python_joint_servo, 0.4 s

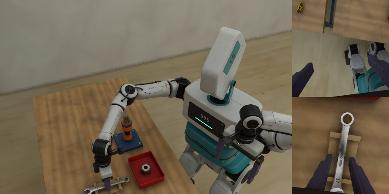R joints 103 17 -117 58 -66 78 57, 598 -163 29, 0 0 -100, 37 93 0, 40. L joints -2 133 44 115 -34 98 -132, 279 247 300, 0 0 -100, 0 -100 0, 128. Torso joints 276. Base. Camera 924 501 1129, -50 -59 -63, -76 65 0
right.servo_j([1.806, 0.304, -2.043, 1.009, -1.160, 1.367, 0.992])
right.gripper.move(0.040)
left.servo_j([-0.042, 2.319, 0.760, 2.013, -0.600, 1.709, -2.302])
left.gripper.move(0.128)
torso.move(0.276)
base.move(0.000, 0.000, 0.000)

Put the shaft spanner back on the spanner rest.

right.servo_j([1.930, 0.362, -2.008, 1.085, -1.131, 1.475, 1.011])
